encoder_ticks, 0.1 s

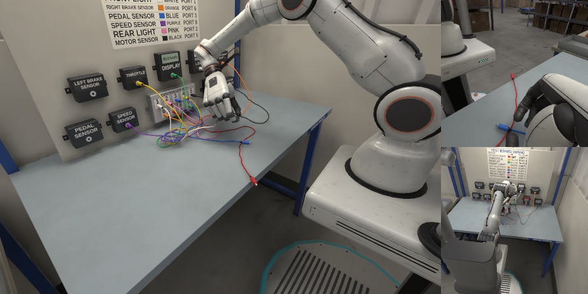R joints 6 48 71 -34 132 -165, 535 -33 87, -43 -26 -87, -49 87 -3, 11, tips 24 43 155, 25 90 157, 9 62 105, -14 57 94, -31 55 84. Torso joints 487. Base. Camera 86 584 422, 57 -64 -52, -76 -65 -2
2119,2590,2851,1666,3547,171,11,24,43,155,25,90,157,9,62,105,-14,57,94,-31,55,84,487,0,0,2048

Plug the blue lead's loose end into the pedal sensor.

2121,2621,2837,1661,3558,161,11,24,44,155,24,90,157,9,62,105,-14,57,94,-30,55,84,488,0,0,2048
